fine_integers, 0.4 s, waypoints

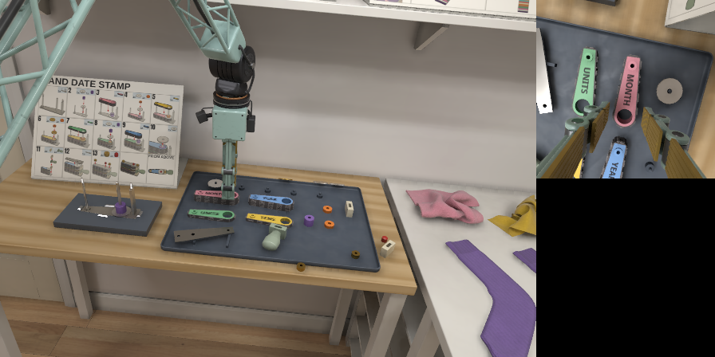R 815 -276 59, 0 0 -100, 100 6 0, 56. Base. Camera -104 -395 644, 86 1 -52, 6 -100 8
81460,-27618,5875,21570,22801,-59,5563,0,0,0

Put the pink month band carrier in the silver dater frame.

81399,-27585,3595,21555,22783,-47,5562,2,2,0
